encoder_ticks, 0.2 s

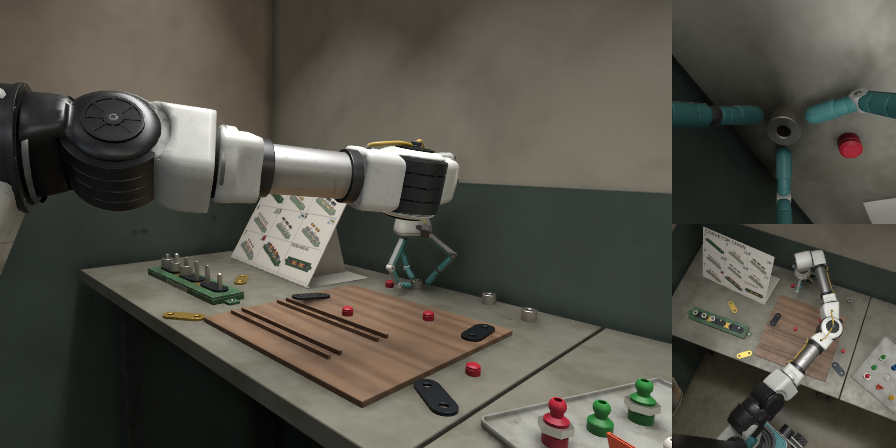R joints -29 84 45 58 -104 85 95, 391 -822 -11, 6 -16 -98, 65 75 -8, 40, tips 0 -26 167, 23 14 167, -23 13 167. Torso joints 258. Base. Camera -530 -242 285, 92 -37 -13, -37 -93 2
1714,3001,2556,2713,861,3021,3124,40,0,-26,167,23,14,167,-23,13,167,258,0,0,2048

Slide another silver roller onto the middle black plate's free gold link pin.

1714,3001,2557,2713,861,3021,3124,31,0,-21,167,19,12,167,-19,11,167,258,0,0,2048
